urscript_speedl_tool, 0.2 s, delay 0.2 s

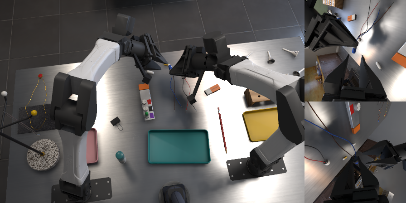R 76 812 452, -71 59 40, -68 -72 -14, 16. L 33 797 475, 74 64 20, -62 76 -17, 34. Camera 1751, 0 92 39, 100 0 0

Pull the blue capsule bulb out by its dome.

speedl(in_tool([0.000, 0.000, 0.000, 0.00, 0.00, 0.00]), a=5) # right
rq_move(212) # right
speedl(in_tool([0.010, -0.011, 0.041, -0.02, 0.00, 0.03]), a=5) # left
rq_move(139) # left
